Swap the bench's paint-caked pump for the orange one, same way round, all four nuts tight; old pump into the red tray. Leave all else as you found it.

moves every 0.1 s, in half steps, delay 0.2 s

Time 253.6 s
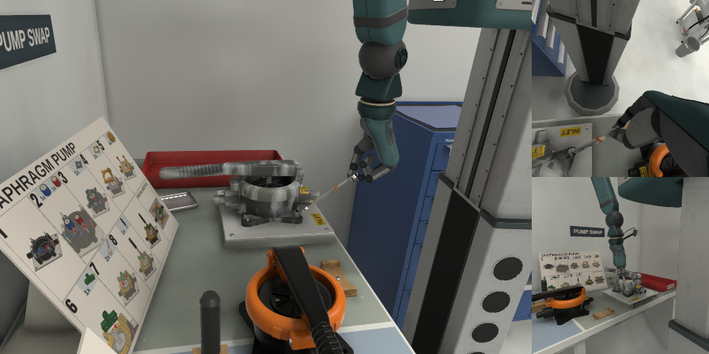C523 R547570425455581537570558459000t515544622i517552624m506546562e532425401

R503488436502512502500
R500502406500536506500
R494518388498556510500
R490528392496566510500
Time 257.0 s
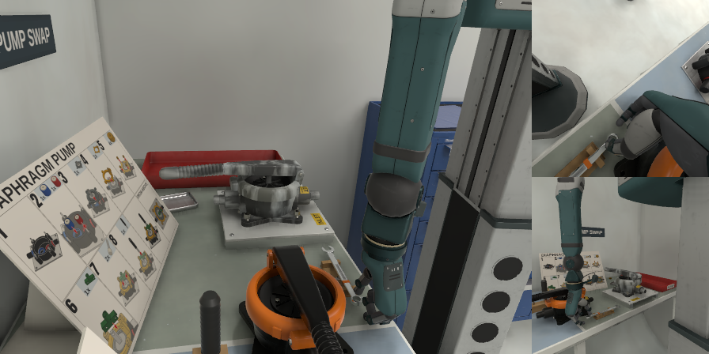C523 R548612380479580556527560425017t515525624i515569626m506543573e552465378

R504454488
R504444492
R504444494
R502454496500500500500
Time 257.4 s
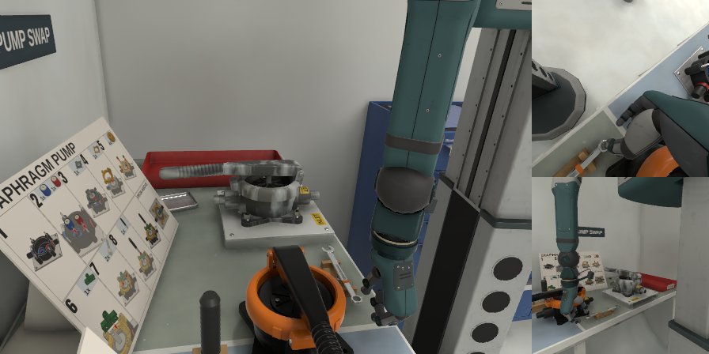C523 R549608376479580556527560425017t515525624i515569626m506543574e554459376

R500468498
R500484498
hold
hold
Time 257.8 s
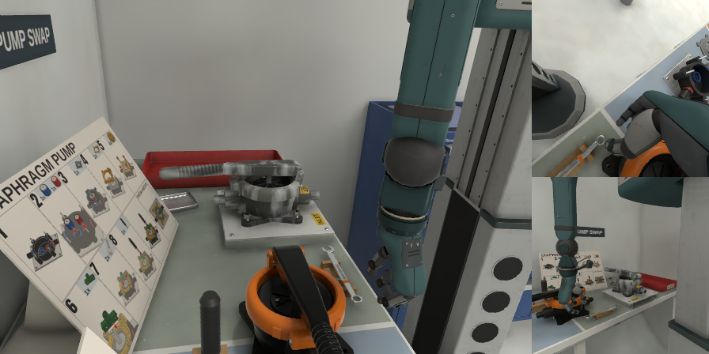C523 R550597374479580556527560425017t515525624i515569626m506543574e555450376

hold
R488486518500498500500
R475470536i500499500
R459452555500498500500t500501500
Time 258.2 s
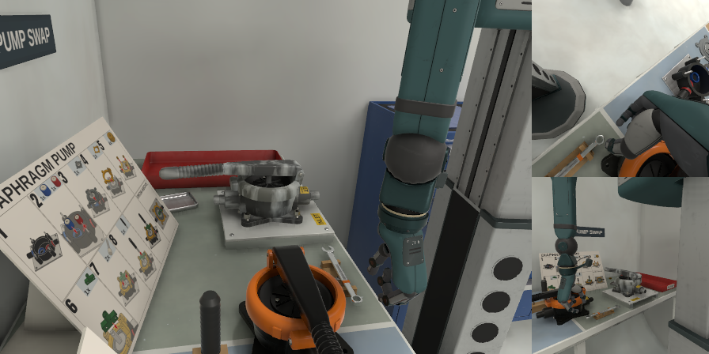C523 R550596374479580556527560425017t515525624i515569626m506543574e555449376

R451442567500496500500t499500500i500498500
R447436571502496500500t500504500i501495499
R447434573502496498500t500502500i500499500
R447434573502496500500t500503500i500496499
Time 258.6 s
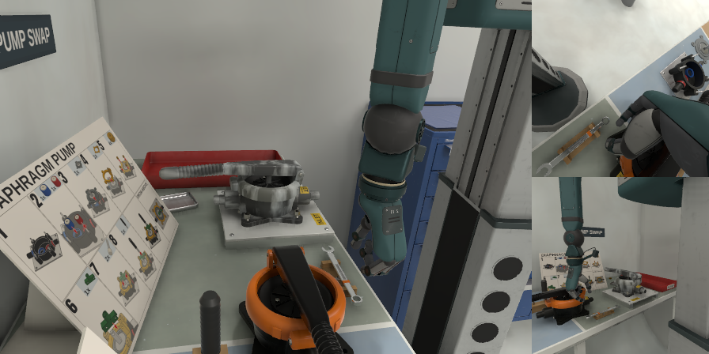C523 R542588384478580555529560425016t515525624i515568626m506543574e546440382

R447434573500496500500t500499500i500501500
R445434573502496500500t500500501
R445434573502496498500t500499500i500501500
R447436573502496498500t500504499i500496499
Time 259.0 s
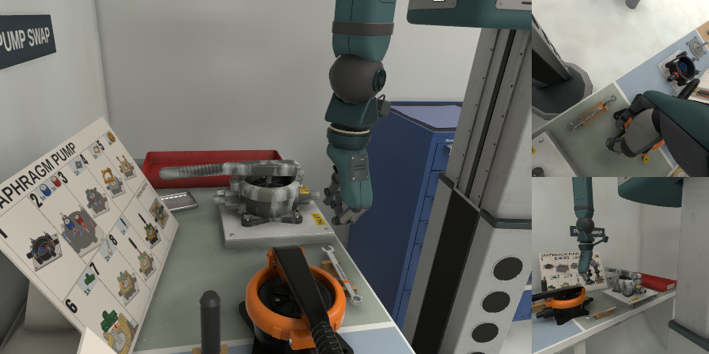C523 R531574399476580555531560426012t515527624i515565625m506543574e536427395

R449438569500496500500t500501500i499501500
R459448557t500505499i500498499
R471464541500498500500t501507499i501495499m500500497
R484482520t501510497i501492498
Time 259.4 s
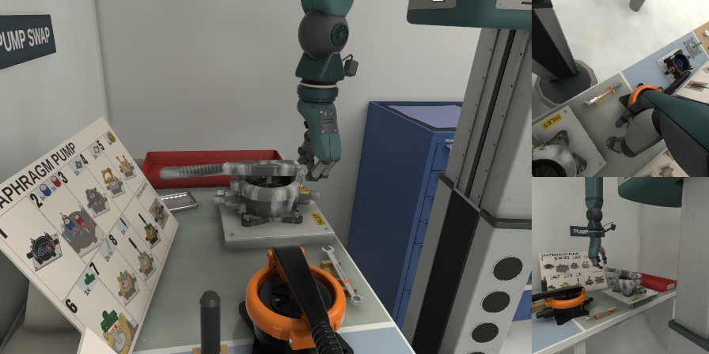C523 R520561414475580555533560427010t515529624i516564625m506543574e531414411

Rm500500497
Rt499494502i499505502m500500502
hold
hold
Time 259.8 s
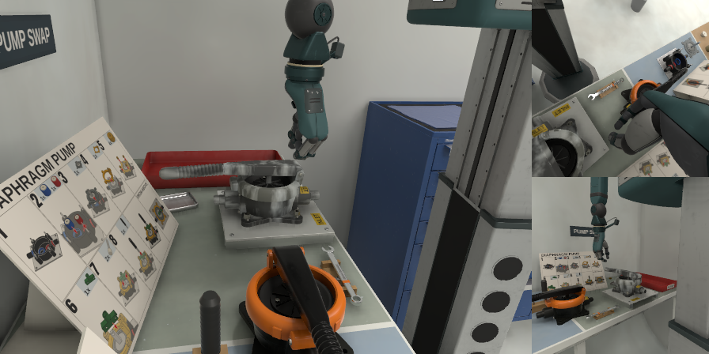C523 R516556419474580554534560428000t516537622i516558623m506543571e530409417

Rm500500502
Rt500499500
R500500498
hold
hold
